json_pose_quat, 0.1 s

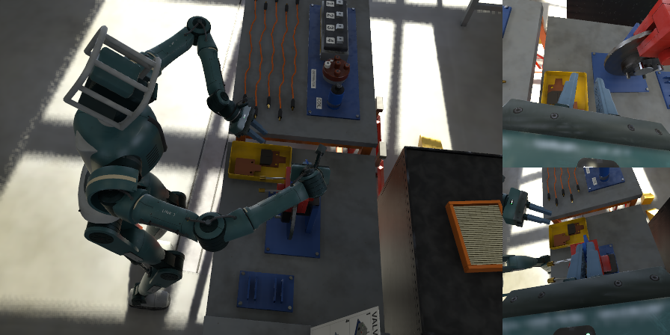R 608 -97 389, 7 73 -68, 99 -11 -1, 5. L 486 126 241, 75 -23 -62, -30 -95 0, 28. Base. Camera 346 -984 1742, 5 54 -84, 100 -2 5
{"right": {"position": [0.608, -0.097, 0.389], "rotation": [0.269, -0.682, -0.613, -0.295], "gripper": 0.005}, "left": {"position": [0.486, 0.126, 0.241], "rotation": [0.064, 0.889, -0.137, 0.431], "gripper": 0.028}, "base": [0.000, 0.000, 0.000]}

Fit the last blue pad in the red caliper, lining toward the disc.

{"right": {"position": [0.607, -0.097, 0.378], "rotation": [0.264, -0.680, -0.618, -0.293], "gripper": 0.000}}
